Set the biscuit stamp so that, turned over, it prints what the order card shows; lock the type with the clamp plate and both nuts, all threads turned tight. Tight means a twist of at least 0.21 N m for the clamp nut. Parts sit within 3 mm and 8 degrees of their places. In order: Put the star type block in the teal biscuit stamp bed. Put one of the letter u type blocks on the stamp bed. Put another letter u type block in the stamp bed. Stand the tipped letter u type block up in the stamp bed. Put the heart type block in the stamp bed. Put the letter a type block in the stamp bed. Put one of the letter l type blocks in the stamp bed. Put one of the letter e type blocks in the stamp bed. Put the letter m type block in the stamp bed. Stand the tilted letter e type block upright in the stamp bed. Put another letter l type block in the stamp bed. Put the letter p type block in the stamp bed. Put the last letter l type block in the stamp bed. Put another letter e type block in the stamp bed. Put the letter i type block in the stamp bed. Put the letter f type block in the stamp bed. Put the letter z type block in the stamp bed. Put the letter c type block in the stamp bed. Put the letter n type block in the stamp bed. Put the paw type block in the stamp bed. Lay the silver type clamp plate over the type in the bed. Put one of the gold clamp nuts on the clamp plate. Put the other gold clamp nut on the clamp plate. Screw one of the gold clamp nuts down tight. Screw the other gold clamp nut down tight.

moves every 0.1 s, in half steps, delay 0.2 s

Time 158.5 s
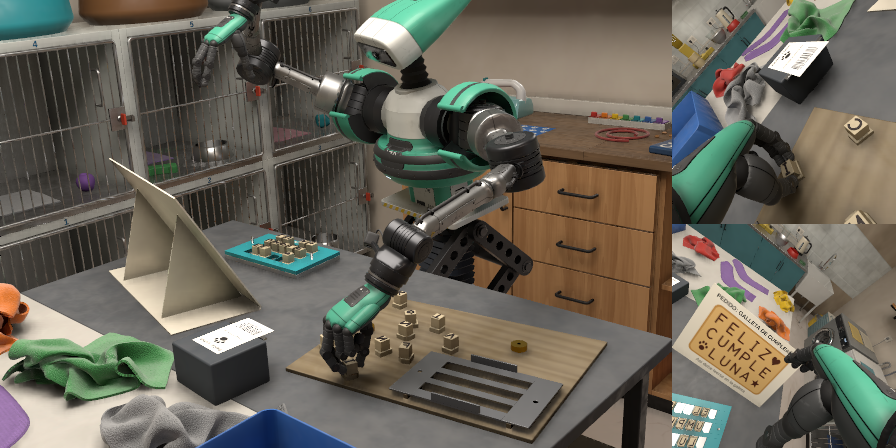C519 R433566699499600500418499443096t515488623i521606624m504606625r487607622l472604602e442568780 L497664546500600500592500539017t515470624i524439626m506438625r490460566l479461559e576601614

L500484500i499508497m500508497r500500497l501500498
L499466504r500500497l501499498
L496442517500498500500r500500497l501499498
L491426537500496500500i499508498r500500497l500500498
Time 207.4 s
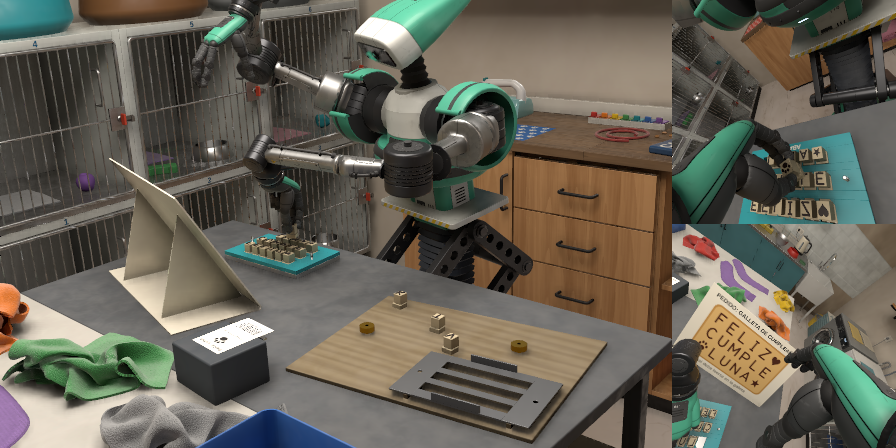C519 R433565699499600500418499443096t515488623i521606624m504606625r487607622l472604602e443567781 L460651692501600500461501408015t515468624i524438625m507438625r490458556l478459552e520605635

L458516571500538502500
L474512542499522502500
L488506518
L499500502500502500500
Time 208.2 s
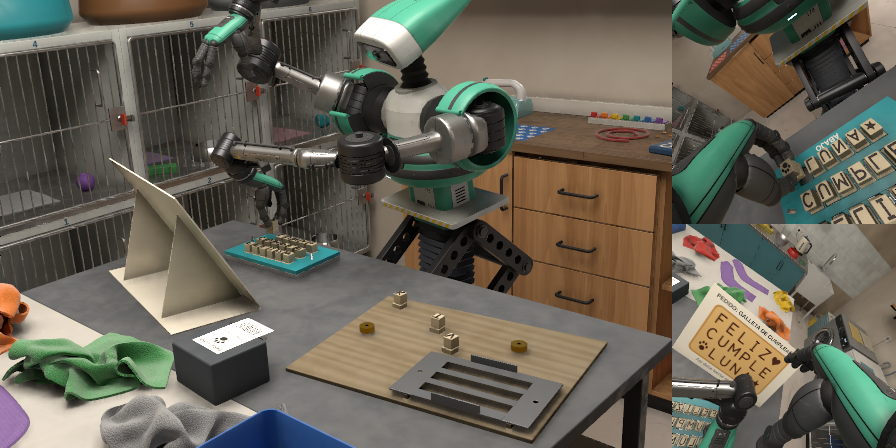C519 R433566699499600500418499443096t515488623i521606624m504606625r487607622l472604602e443567781 L450654708501600501435501424015t515468624i524438625m507438625r490458556l478459552e505605657

L500512500504502501500
L501522498508506500500
L501528498
L500526500
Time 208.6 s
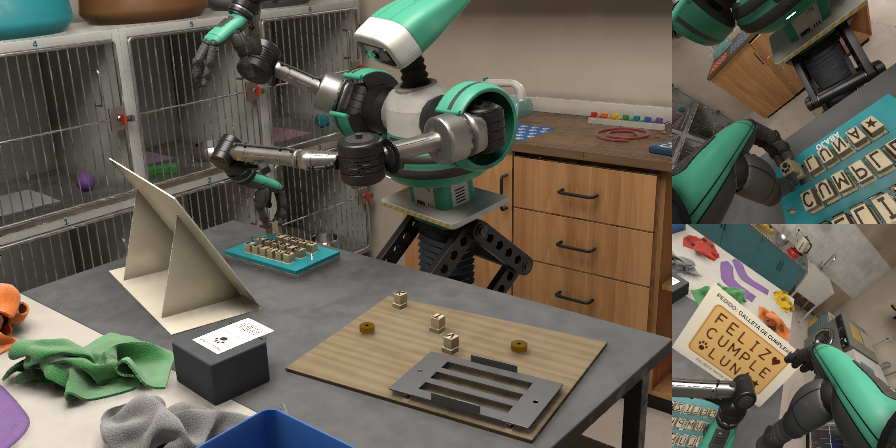C519 R433566699499600500418499443096t515488623i521606624m504606625r487607622l472604602e443567781 L450656708500600502434502425015t515468624i524438625m507438625r490458556l478459552e505606657

L498522500
L500518500
L500510500
hold
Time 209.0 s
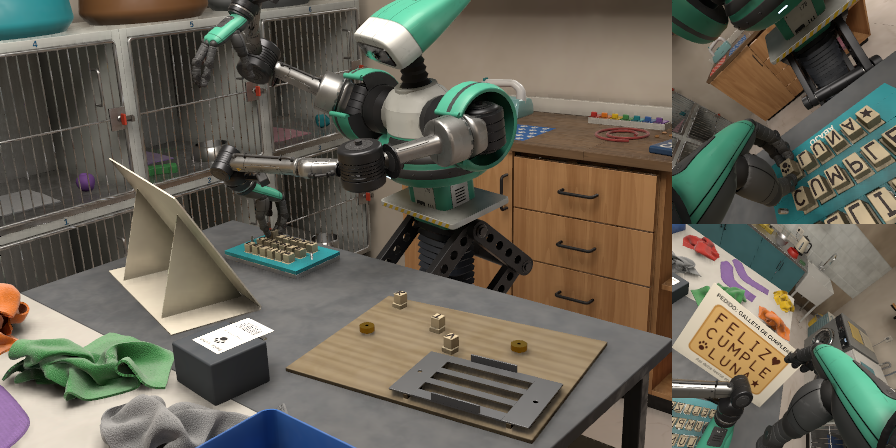C519 R433566699499600500418499443096t515488623i521606624m504606625r487607622l472604602e443567781 L450661708501600504433504426015t515468624i524437625m507438625r490458556l478459552e505610657

hold
hold
L500502500t501492498i499504499m500505498r500499500
L500504500t500499500i500501500m500501500r500500499
L500504500500502500500t500501500i500499500m500499500r500501500
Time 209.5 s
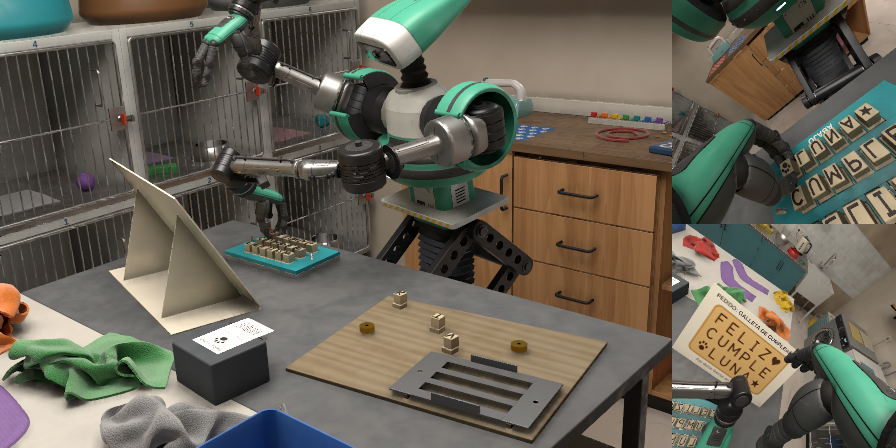C519 R433566699499600500418499443096t515488623i521606624m504606625r487607622l472604602e443567781 L450662708501600504433504426015t515468624i524437625m507438625r490458556l478459552e505610657

Lt500501500i500498500m500498500r500501500
Lt500502500i500498500m500498500
L500496500t500503500i500497500m500498500r500499500
L500482500500498500500m500498500
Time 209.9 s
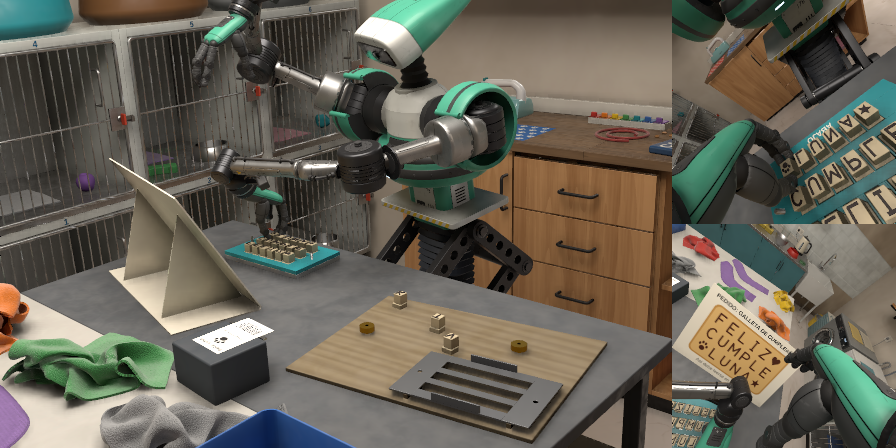C519 R433566699499600500418499443096t515488623i521606624m504606625r487607622l472604602e443567781 L450662708501600504432504426019t515469624i524435625m507436626r490459556l478459552e505610658

L502468500t500504500i500499500
L502456500t500501500m500498500r500500501l500500501e499476494
L502452501t500501500r500502503e499470496
L500448500r500501506l500502505e498464499
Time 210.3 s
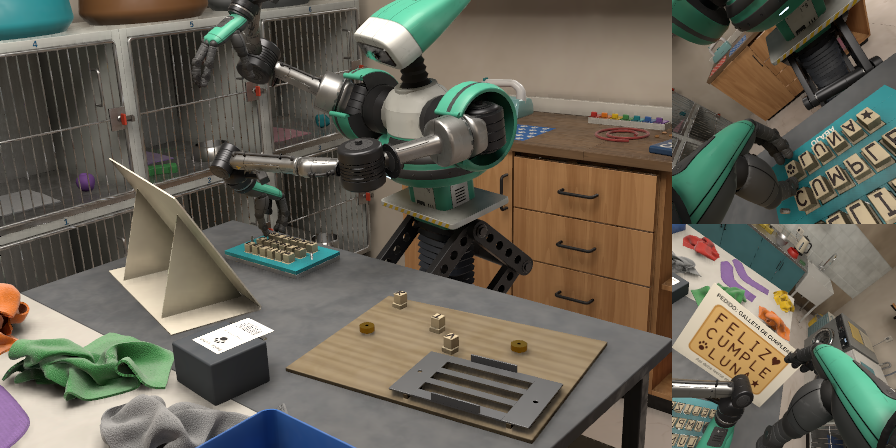C519 R433566699499600500418499443096t515488623i521606624m504606625r487607622l472604602e443567781 L450657708501600504433504426025t515473624i524433625m507433626r490458557l478459552e505608657

L500450500r500501504l500501504e498462499
L500468500r500500503l500501502e498472500
L502486500r500500502l500500502
Lr500500502
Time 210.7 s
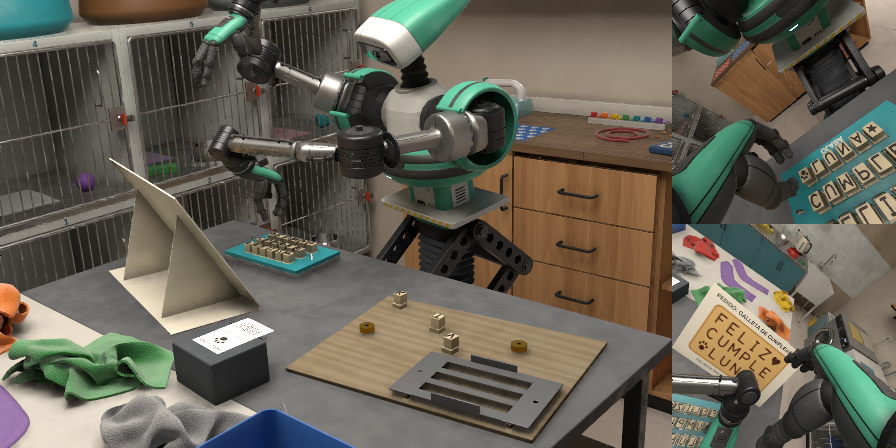C519 R433566699499600500418499443096t515488623i521606624m504606625r487607622l472604602e443568781 L450648708501600504433503426025t515473624i524433625m507433626r490460562l478460556e505601656

Lr500500502
Lr500500502l501500502
Lr500500502 B500502500
B499506500
L500500500r500500501l500501501 B497514500
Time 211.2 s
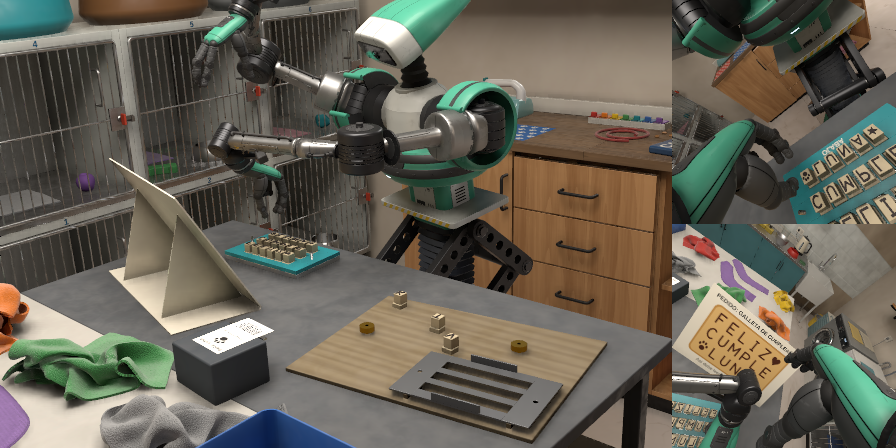C519 R433566699499600500418499443096t515488623i521606624m504606625r487607622l472604602e443567781 L450647708501600504433504426025t515473624i524433625m507433626r490460565l478460558e505601656

B495522500
B493530501
B492536501
B491542501
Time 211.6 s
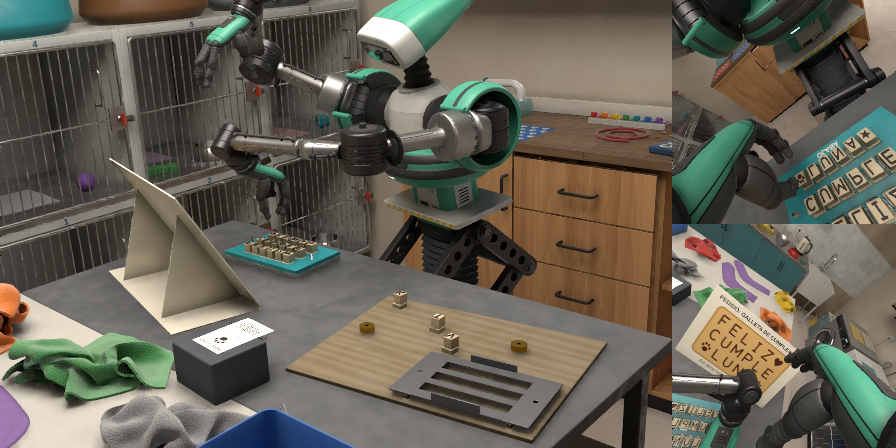C519 R437566695500600500418499443096t515488623i521606624m504606625r487607622l472604602e449567775 L454648704501600504433504426025t515473624i524433625m507433626r490460566l478461560e511601651

B490548501
B488553501
B487557501
B487560501
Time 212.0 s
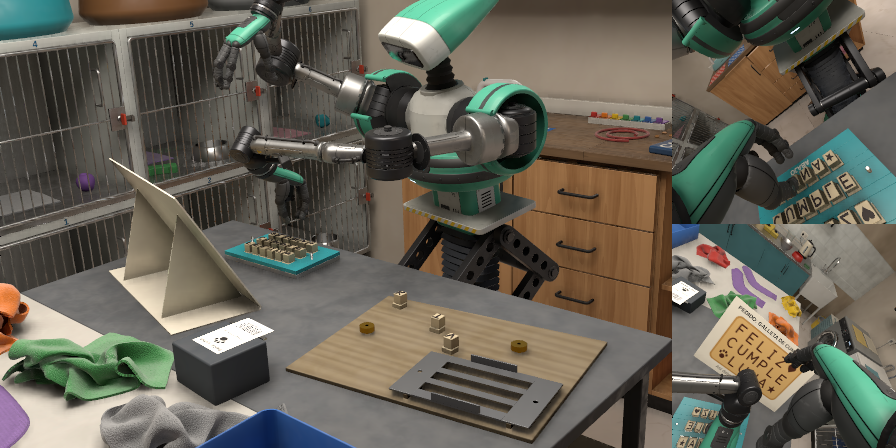C519 R451566682500600500418499443096t515488623i521606624m504606625r487607622l472604602e462567762 L468648691501600504433504426025t515473624i524433625m507433626r490460566l478461560e525601638

B486563501
B486564501
B486564501
B486564501
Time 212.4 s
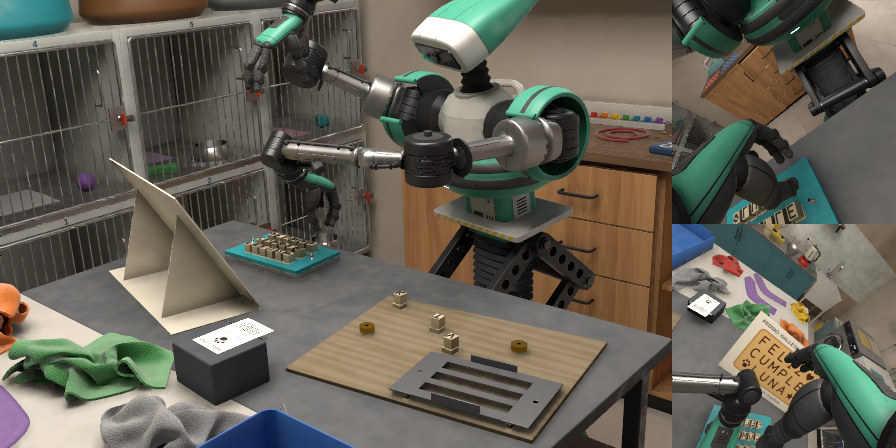C519 R470566665499600500418499443096t515488623i521606624m504606625r487607622l472604602e481567744 L487648674501600504434504425025t515473624i524433625m507433626r490460566l478461560e545601620

B486563501
B487560501
B488556502
B488552501
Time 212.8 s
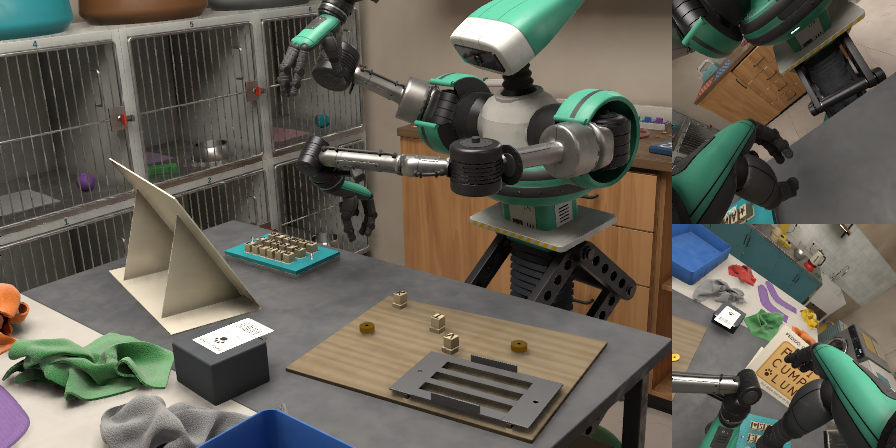C519 R490566646499600500418499442096t515488623i521606624m504606625r487607622l472604602e500567726 L506648656501600504434504425025t515473624i524433625m507433626r490460566l478461560e564601603

B489548501
B491542501
B493535501
B494528501
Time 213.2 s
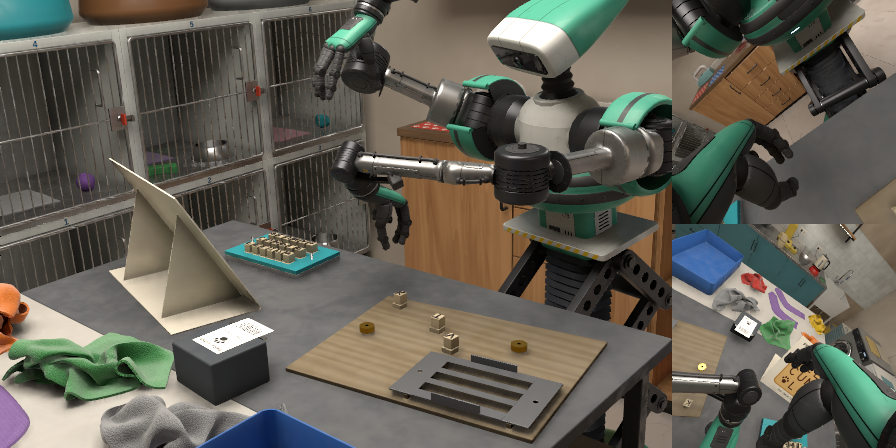C519 R506566632499600500419499442096t515488623i521606624m504606625r487607622l472604602e515567712 L522648641501600504434504425025t515473624i524433625m507433626r490460566l478461560e579601589

B495521500
B497513500
B499506500
hold
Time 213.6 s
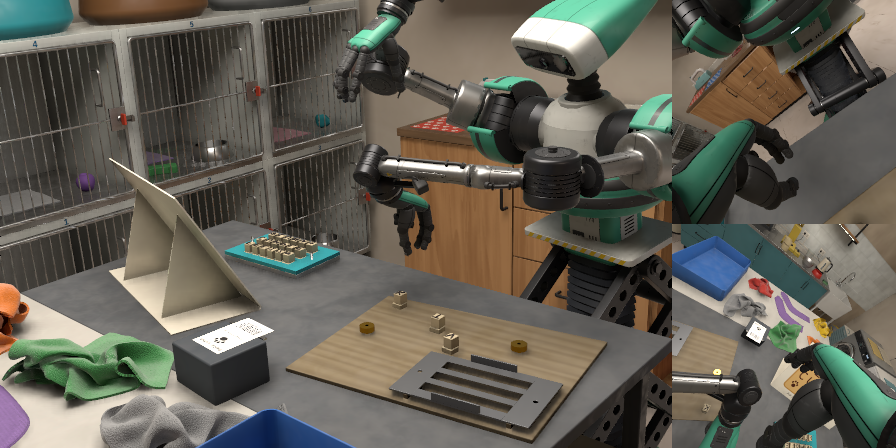C519 R514566624499600500419499442096t515488623i521606624m504606625r487607622l472604602e522567706 L531648633501600504434504425025t515473624i524433625m507433626r490460566l478461560e586601583

hold
hold
hold
hold
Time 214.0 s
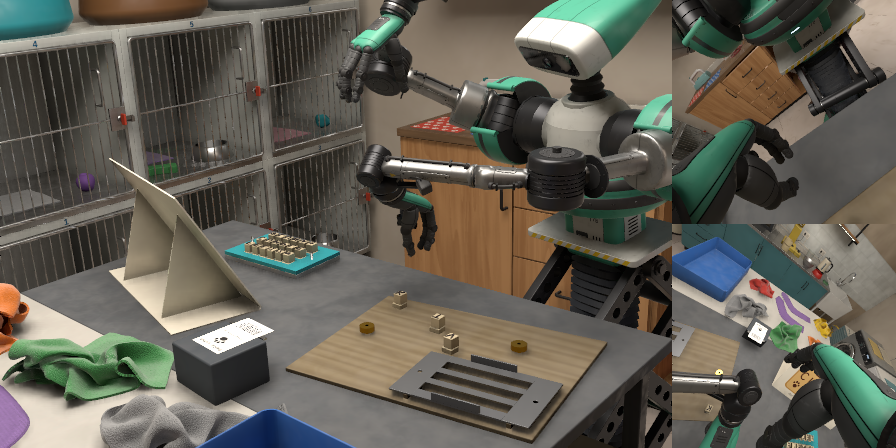C519 R514566624499600500419499442096t515488623i521606624m504606625r487607622l472604602e522567706 L531648633501600504434504425025t515473624i524433625m507433626r490460566l478461560e587601583

hold
Ri501500500r500492501l500499501
Ri502500500m501500500r500462496l502480507
Rm502500500r502437471l505448498
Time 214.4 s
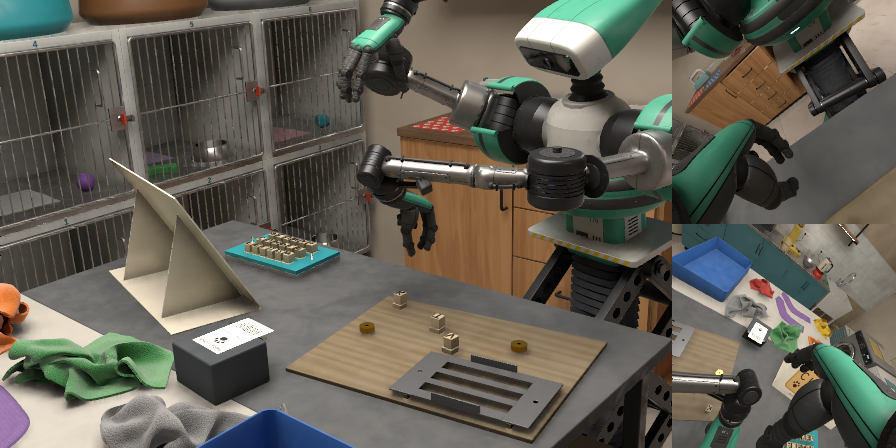C519 R514566624499600500419499442096t515488623i521606624m504606625r487607622l472604602e522567706 L531648633501600504434504425025t515473624i524433625m507433626r490460566l478461560e587601583

Ri502500500m502500500r502446450l507437471
Rr502473451l505458452
Rr501495472
Rl500500482
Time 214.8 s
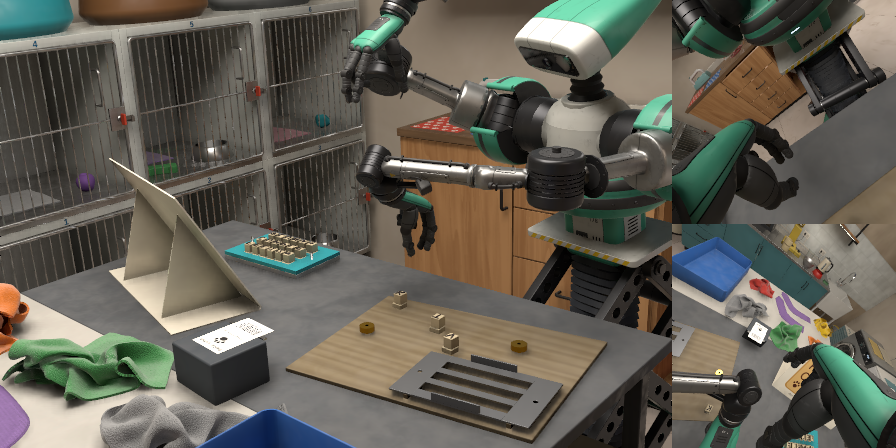C519 R514566624499600500419499442096t515488623i523605624m506606625r489541584l478543589e522567706 L531648633501600504434504425025t515473624i524433625m507433626r490460566l478461560e587601583

Rl500501496
Rt500501500m500499500r500500499l501500498 L502496491500492500500t500496500i500505500m499506499
L502492475500480500500
L503488448498460500500
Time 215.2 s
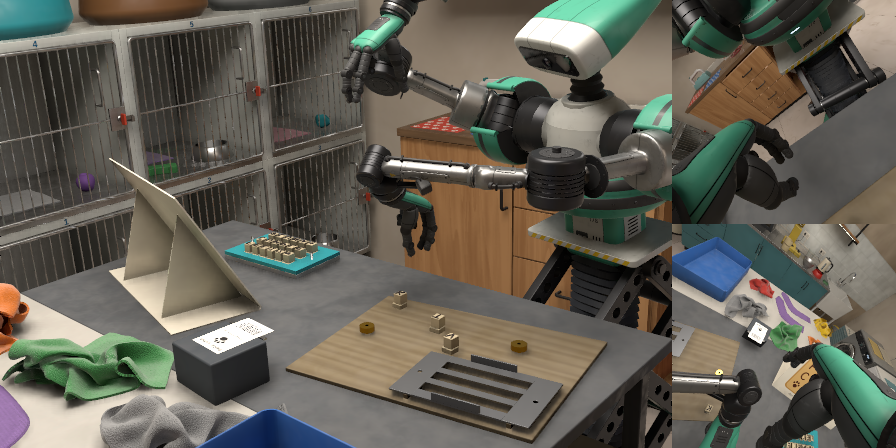C519 R514566624499600500419499442096t515488623i524605624m506606625r490540567l478539561e522567706 L531648633501600504434504425025t515473624i524433625m507433626r490460566l478461560e587601582

L506490418497436503500t500499500i499501500m500501500
L507494391494414501500t500494499i499504499m500503499r500500499l501500499e592490385
L508498372494398501500t500501500i500501500m500499500r499500500l501500500e609486387
R504502493t500510501i500492501m500494500l500501500 L510500361496390499500t500495499i500503499m500502499r500500499l500500499e623482398
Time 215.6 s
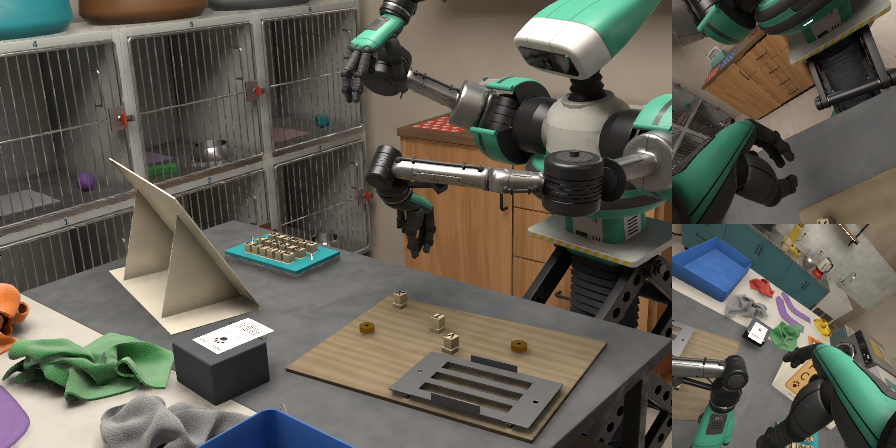C519 R514566624499600500419499442096t515489623i524605624m506606625r490540566l479538560e522567706 L531646621499600502463501407016t515469624i524438625m506438625r490460566l478461560e598600565

R511508485500498500500t500516501i500486501m500489500e506488499 L509500357496386499500t500501501i500499501m500499501r500500501l500500501e621482417
R520526466500496500500t500516501i500486501m500488500e506490492 L509506357495386497500t500497500i500501500m500501500r501500500l500499500e615480440
R530542447500492500500t500513500i500489500m500488500 L507504358495386495500t500502501i500498501m500499501r500500501l500500501e603472457
R539568426500490500500t500513500i500489500m500488500 L507508358497386495500i500499500
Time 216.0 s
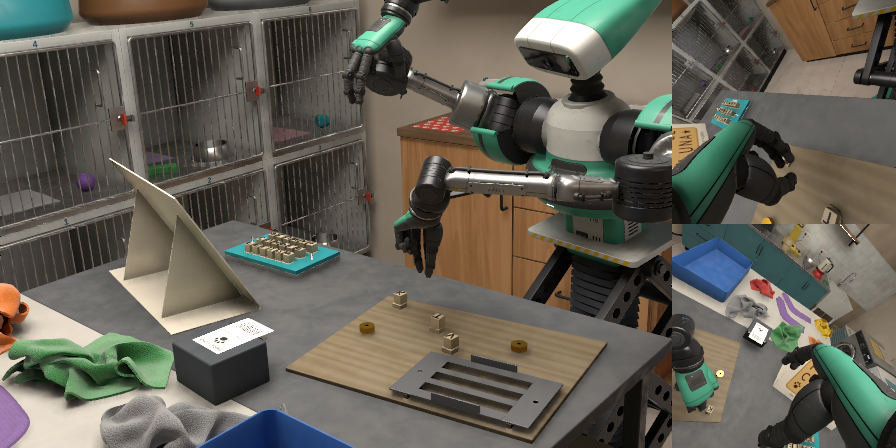C519 R515567622500600500419500441081t515501624i524594626m506598625r490540566l479539560e523566705 L533646593500600497538497407012t515466624i524440625m506439625r490460566l479461559e622596547

R544586412500488500500t500514500i500489500m500488500 L504510356497386495500
R548596405500488500500t500513500i500489500m500488500 L504512356498386492500
R550600405500488500500t500510500i500488500m500488500 L506512354498384492500e534474495
R552602404500488498500t500509500i500488500m500488500 L506514354500384492500e515476500
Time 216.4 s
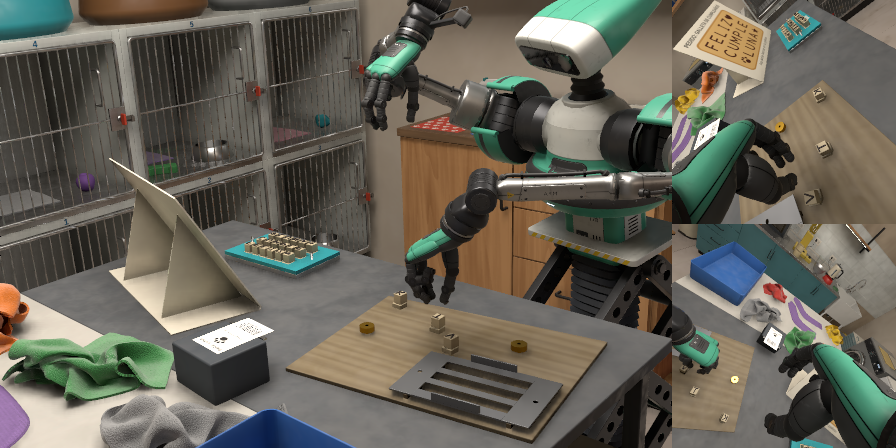C519 R523581606499600500424500436050t515516624i524581626m506583625r490540566l479539560e522569695 L535648564507600497592493462014t515468625i524439626m506439625r490460566l478461560e636592543

R552604404498486499500t500509500i500487500m500488500 L506514354500384494500e493480504
R551604402498486500500t500508500i500494500m500488500 L505516360500390494500
R549606403498488500500t500503500i500494500m500495500 L506520370500398494500
R549606403498488500500t500503500m500496500 L506520393503416495500
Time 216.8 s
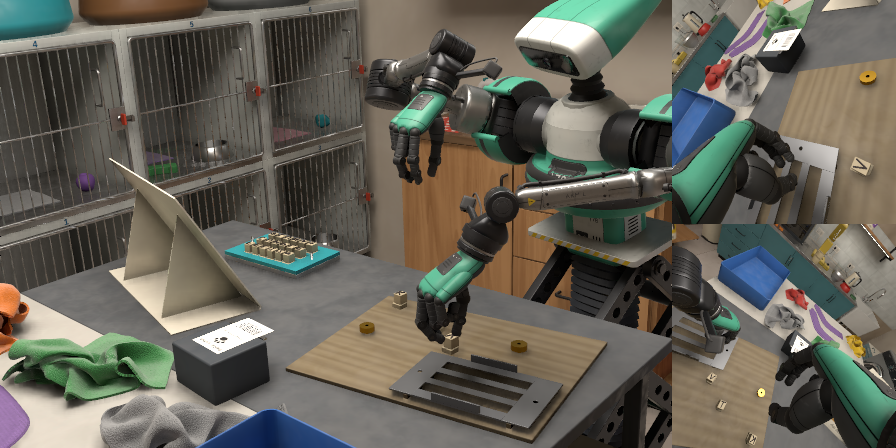C519 R533602586500600500430500429024t515528624i524566626m506568626r490540566l479539560e523576680 L536651535511599506591488540014t515468625i524439626m506439625r490460566l478461560e637588543

R550608405498488499500t500503499i499495499m500498499r500501499l500500499 L504522420501438496500
R552610404498488500500t500501500i500499500m500498500 L502518452499462496500
R549612403498488500500t500501500 L501508481500482498500
R548610407498488500500i500501500e552564423
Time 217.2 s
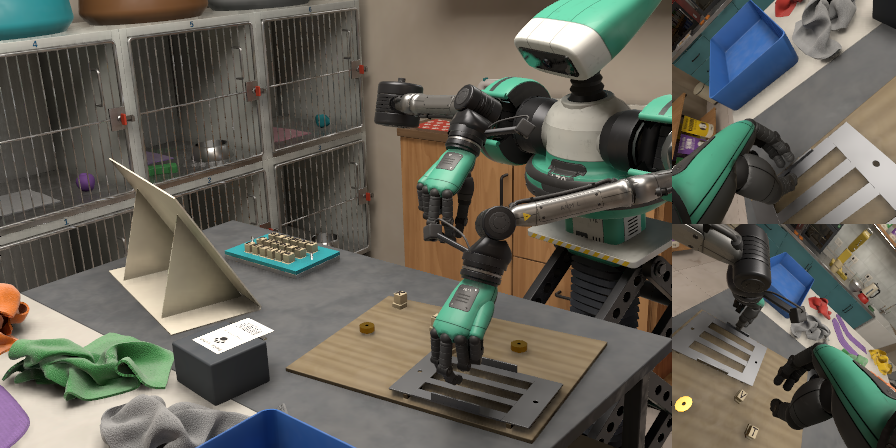C519 R542621569500600500435500424016t515531624i524561626m506562625r490540566l479539560e527583667 L537655517509599513561485578014t515468625i524439626m506439625r490460566l478461560e632590544

R544604414498488500500r500500501
R537590428498490500500
R526570448498494500500 L498500500
R513546470498496500500
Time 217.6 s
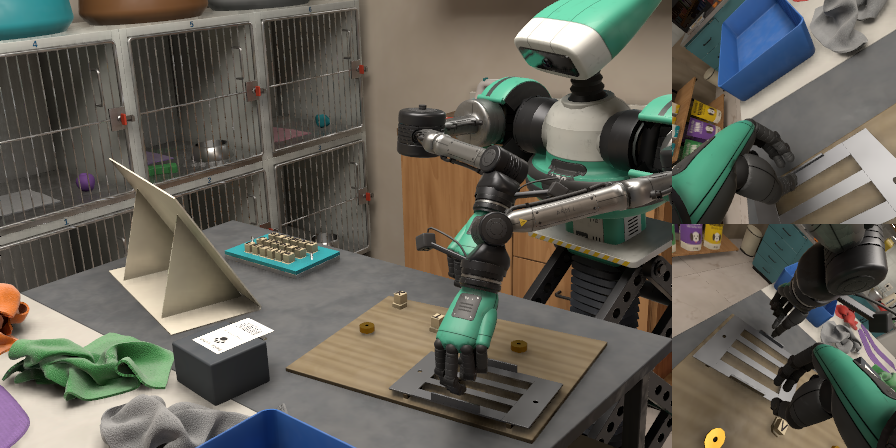C519 R552646548500600501443501418014t515532624i523561625m506562625r490540566l478539559e540597648 L537656514508599513554484582014t515468625i524439626m506439625r490460566l478461560e630590545

R505520486
R499504496 L500498502
R498498500
hold
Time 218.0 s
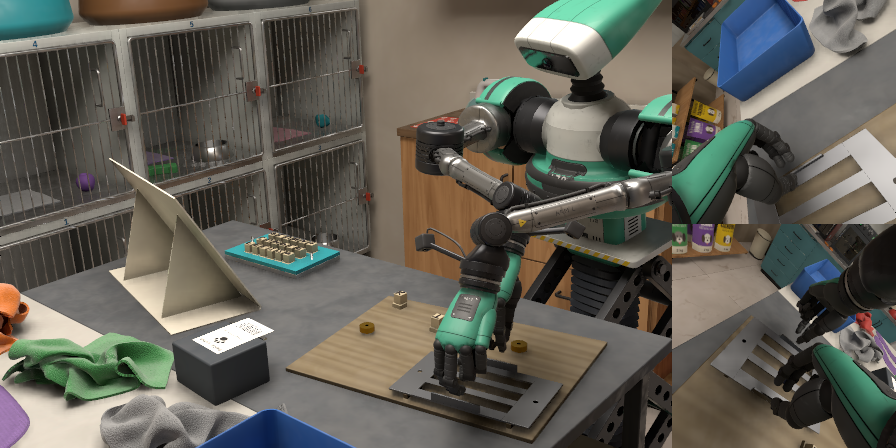C519 R555654542500600501446500416014t515532624i523561625m506562625r490540566l478539559e544600645 L537656514508599513555484582014t515468625i524439626m506439625r490460566l478461560e629590545

hold
hold
R498498500
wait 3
R499500502 L500500500
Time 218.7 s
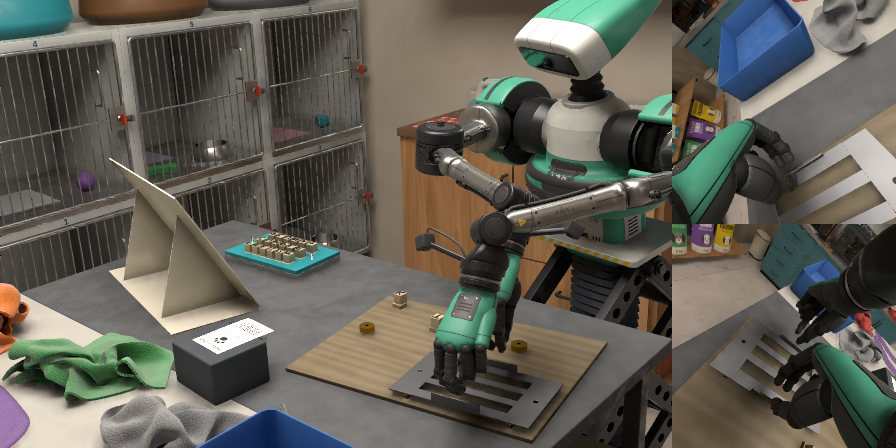C519 R555654542500600500445500416014t515532624i523561625m506562625r490540566l478539559e544600645 L537656514508599513555484582014t515468625i524439626m506439625r490460566l478461560e630590545

R497504503 L498502500
R493510506 L497506503
R493514506500502498500e493518506 L495508503
R491514506e492526508 L495508503
R491514506e492524508 L495508503
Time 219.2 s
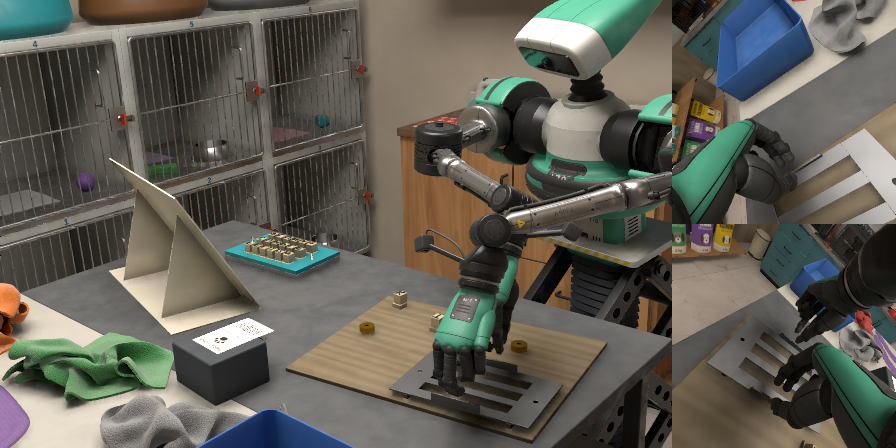C519 R553655543500600500445500417014t515532624i523561625m506562625r490540566l478539559e543601646 L537657514508599513555484582014t515468625i524439626m506439625r490460566l478461560e629591545

R493512506e493514506 L495506503
R495510505 L497506503
R499510502 L498508500e497494503
R498514500 L500512500e494500501
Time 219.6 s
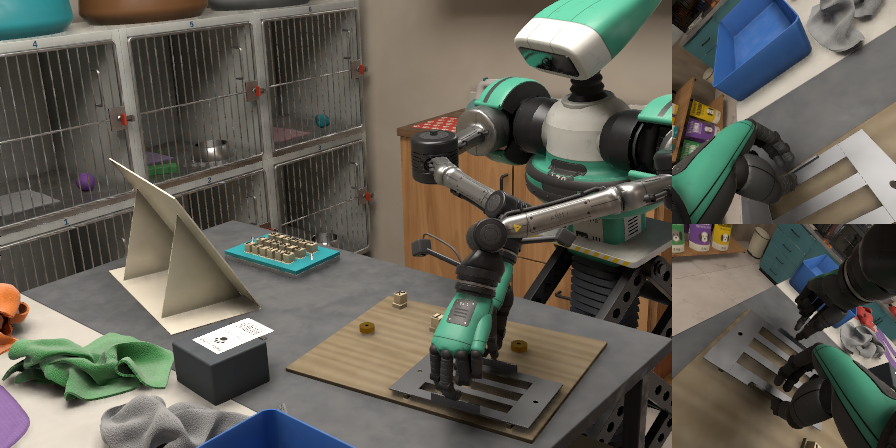C519 R552658544500600500445500417014t515532624i523561625m506562625r490540566l478539559e542605647 L535659515508599513555484582014t515468625i524439626m506439625r490460566l478461560e628592545

R502520500 L500518500e496504501
R500524502 L502524501
R502524501 L502526500
R500520500 L500520500
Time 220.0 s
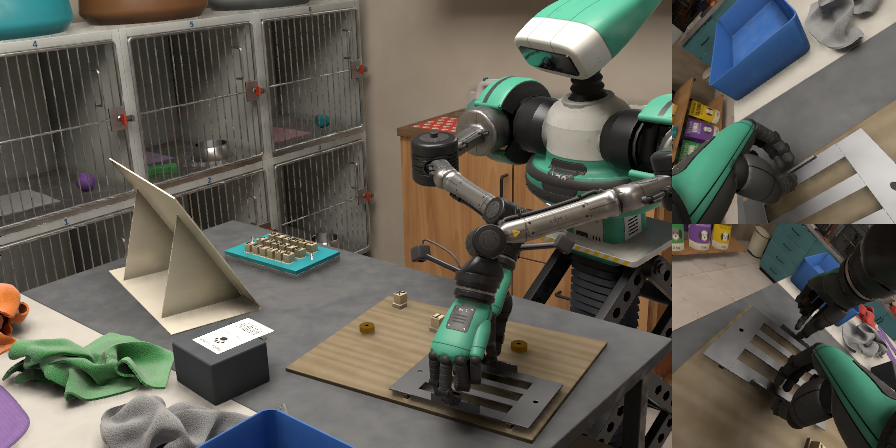C519 R552662544501600500445500417014t515532624i523561625m506562625r490540566l478539559e542606647 L536662515509599513555484582014t515468625i524439626m506439625r490460566l478461560e627592546

L500512500
hold
hold
Ri501501501m501501501
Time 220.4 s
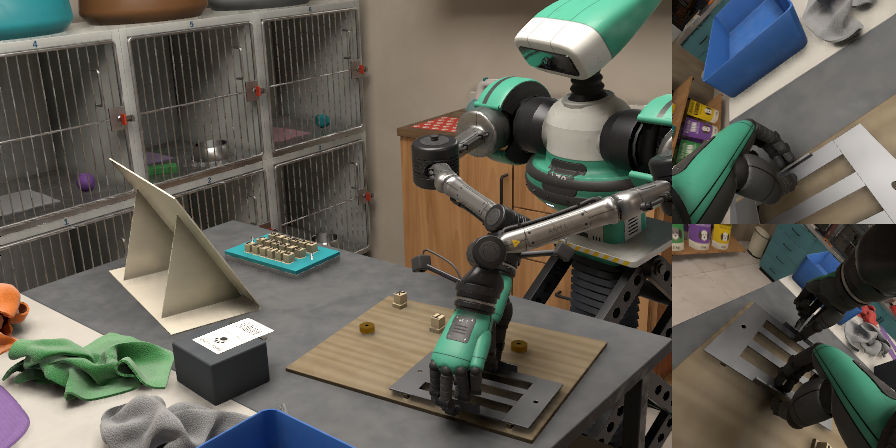C519 R552664544500600499445499417013t515532624i523561625m506561625r490540566l478539559e542607647 L536665515508599513555484582014t515468625i524439626m506439625r490460566l478461560e627593546

hold
Rm501502501 L500500500
Ri501502501 L500504500
L500506498
Rm500502501 L500504498
Ri500503500
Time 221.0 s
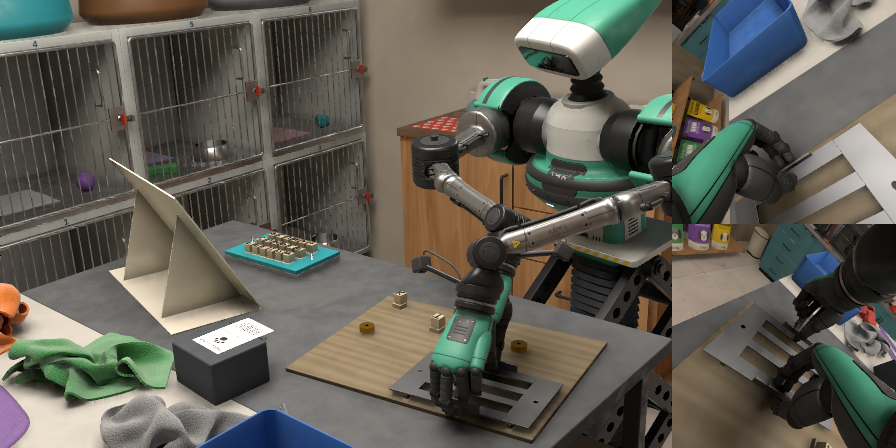C519 R552663544500600499444499417014t515532624i524560626m507561625r490540566l478539559e542607647 L536665515508599513555484582015t515468625i524439626m506439625r490460566l478461560e627594546

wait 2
R500504500 L500500500t500498500i500501500
R500500500t500506499i500498500m500498500r500500499 L500498500t500493498i500503499m500503499r500500499l501500499
Rt501514496i499494499m499494498r500500497l501500498 Lt501485495i499507497m500507497r500500497l501500497
R502500501t502523491i498489496m499489495 Lt502477491i498511496m500511495
Rt503524489i498488495m499488494r500500497l501500497 Lt503477490i498511496m500511495r500500497l501500497
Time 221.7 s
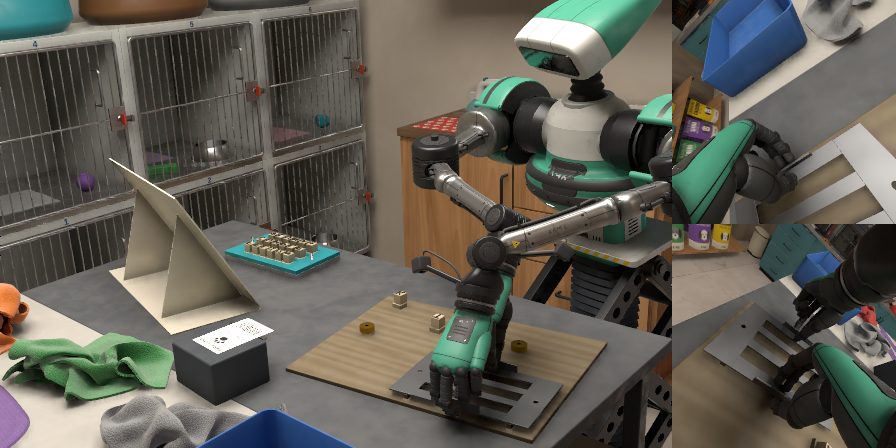C519 R552663544500600500445500417011t515535624i524561625m507560625r490540566l478539559e542607647 L536665515509599513555484582009t515465624i524441625m506440625r490460566l479461560e627594546

Rt503519491i499490496r500500497 Lt502482492i498510496r500500497l501499497
Rl500500498 Lt502482492i498510496m499509496r500500497
R500496500r500500497l500500498 L500496500t502481491i498511496r500500497l500500498
R500490500t502519492m500490496l500501498 L500490500i499511496m499509496r500500497l500500498
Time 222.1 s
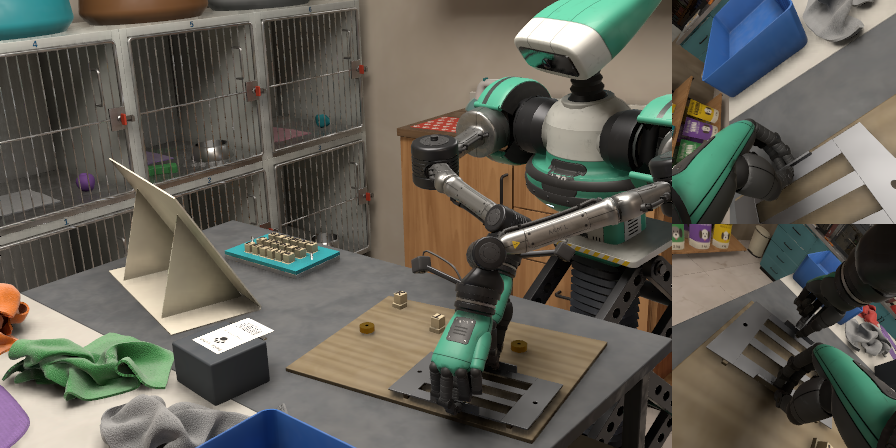C519 R552664544500600500445500417000t516543622i523556624m506556623r490540562l479539556e542607647 L536665515508599513555484582000t515457622i523444624m507444623r490460562l479461556e627594546

R500482500r500500497l500501498 L500482500m499510496l500500498
R500470500 L500468502
R499460502t502520491i497489496m499489495r500501497l500501498 L500458502t503480491i498511496r500499498l500499498
R494456510 L496452509500498498500
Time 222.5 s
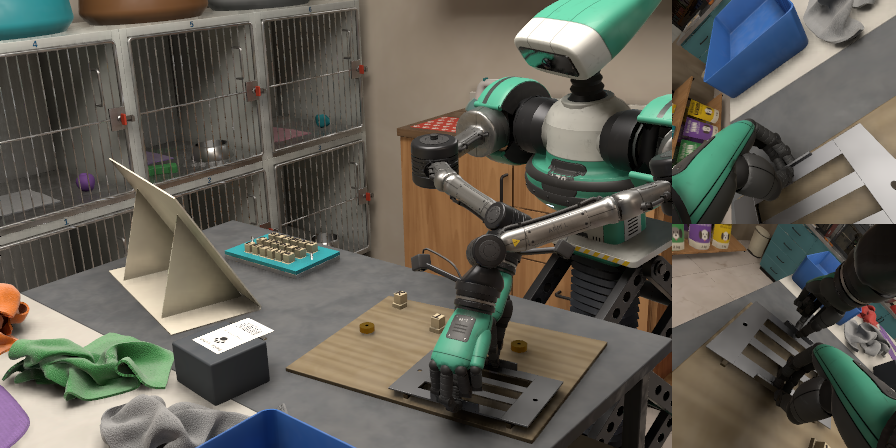C519 R552661544500600500445500417000t516543622i524556624m507555624r490540559l479540553e542605647 L535663515508599513554484582000t515458622i523445624m506444624r490460559l479460553e627592546

R487458522500498500500 L491458521
R475472538500496500500 L479470538500496500500r499499499l500499499
R464486553500494500500t502521490r500501499l500501499 L472486551500494500500e476484512
R455494567500492500500 L465494563500492500500e465484517
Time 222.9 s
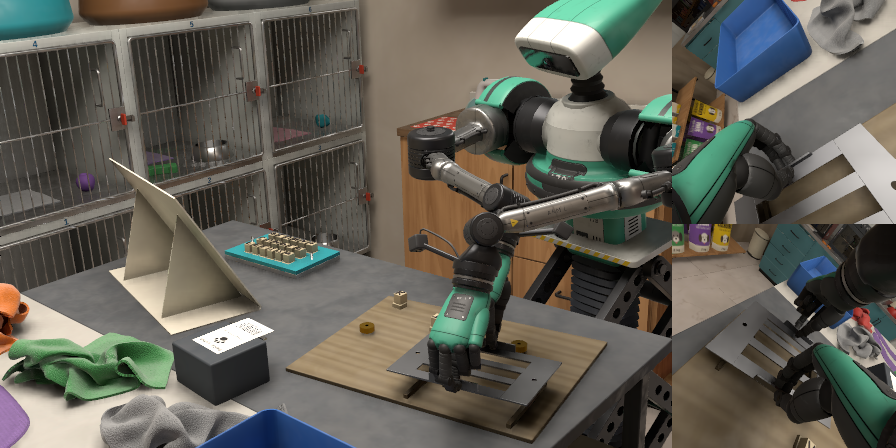C519 R550653547500600500445500416000t516542622i522555624m507555624r490541557l478541552e537602651 L534655517509599513554484583000t515458622i523445624m506445624r490459557l479459551e626589546

R449496575500492500500 L460496570500492500500i498512495m500510495r500498499
R446498580502492500500i499490496r499501499 L457496575500492500500
R448500579501492498500e449508583 L458498577502492500500
R448498579501490498500 L459498574502492500500
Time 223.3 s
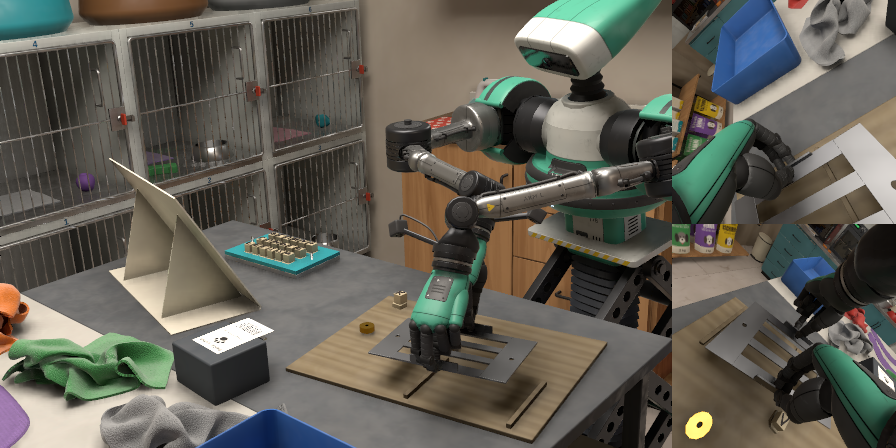C519 R542652560500600499450499414000t516542622i522555624m507555624r490542556l478542551e526601665 L527654530508599513549485586000t516458622i524445624m506445624r490458556l478459551e619587550

R446500580500490500500 L459498574502492500500e450496531
R446498580500492500500 L459496574500492500500e449494536
R448500579500492500500 L460498576500492500500e448494540
R448502579502492500500 L460500576500492500500
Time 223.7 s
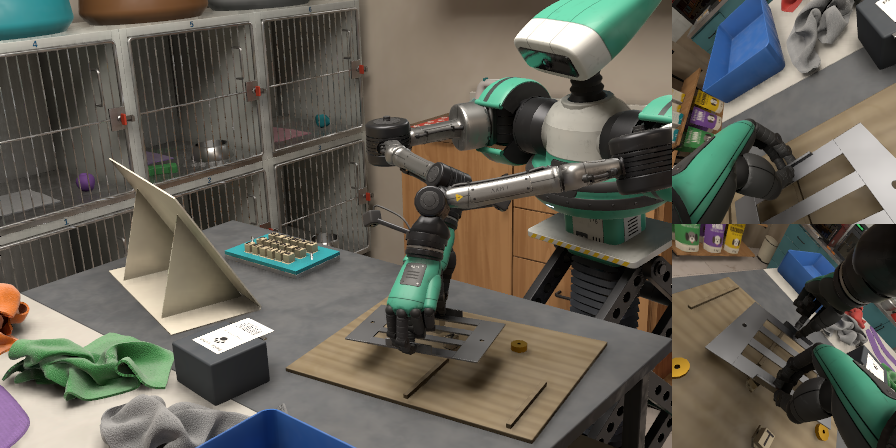C519 R531652576500600499455499411000t516542623i523555624m507555624r490542556l478542551e518602683 L518654545507599514544484588000t516458622i524445624m506445624r490457556l478459551e609587556

R448504577502490500500 L460502576500490500500
R446504578500490500500 L458502577500490500500
R446502578500490500500 L459502574502492500500
R448502577500492500500 L460502576502492500500
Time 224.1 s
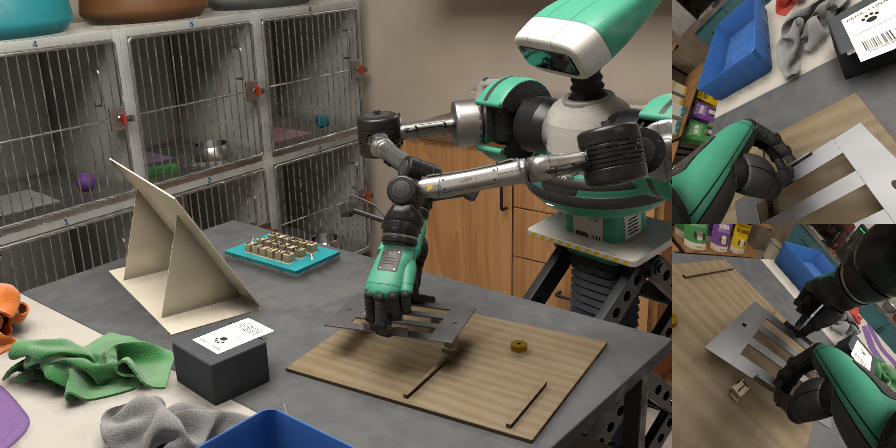C519 R521652592500600500461500408000t516542623i523555624m507555624r490542556l478542551e515602701 L510654560506599514538485591000t516458622i524445624m506444624r490457556l478459551e599588565

R450504577500492498500 L460502576500492500500
R452506572500492498500 L463504572500492500500
R454504563500492500500 L465504563500494500500
R465506548500494500500 L473506548500494500500e471528549
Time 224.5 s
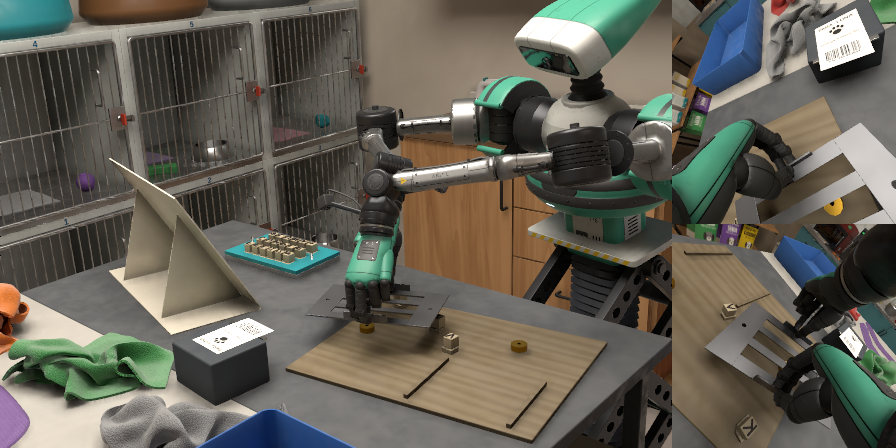C519 R511653608500600499466500406000t516542623i523555624m507555624r490542556l478542551e516603718 L501654575505599514533485593000t516458622i524445624m506444624r490457556l478459551e590591577

R477506533 L482506534e483530531
R489506515502498500500 L494506516
R497500503t503522489i498491496r500501500 L499500504
hold
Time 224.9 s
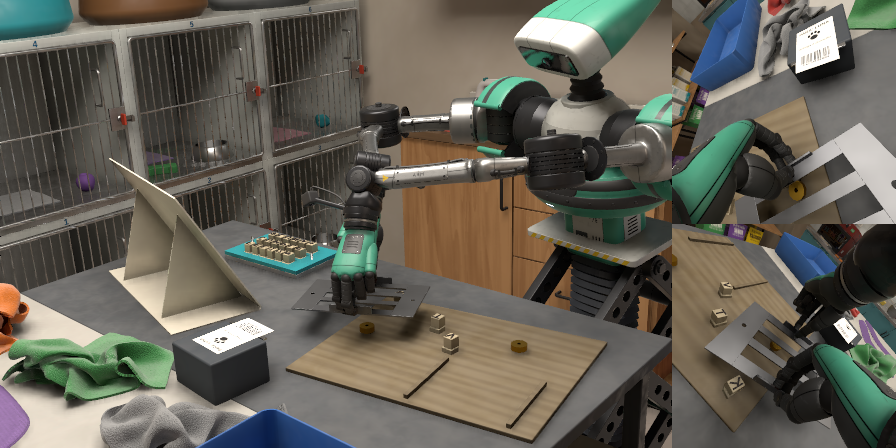C519 R505654618500600499469500405000t516542623i523555624m507555624r490542556l478542551e518603725 L496656584505599514529485594000t516458622i524445624m506444624r490457556l478459551e586596585

hold
hold
B501497496
L500500500502500500500 B503488485
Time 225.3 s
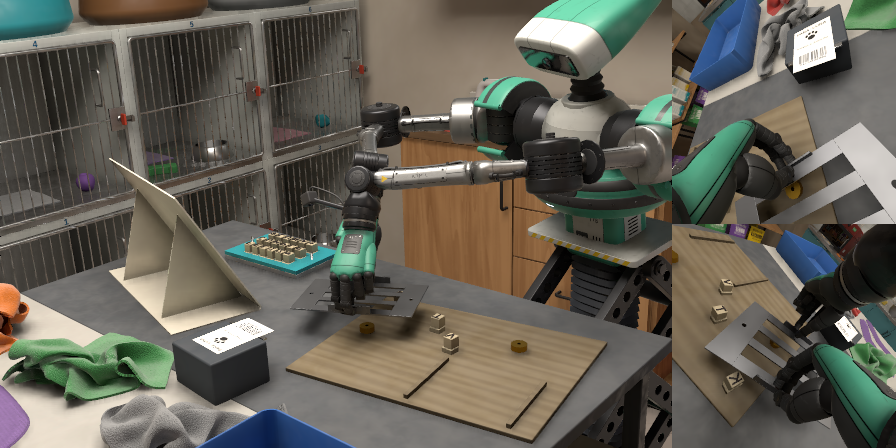C519 R505654618500600500470500405000t516542622i523555624m507555624r490543556l478542551e518603725 L496656584505599514529485594000t516458622i524445625m506444624r490457556l478459551e586595585

B506475468
L496500507 B508463452
R490504511498500499500 B510453439
B511446430
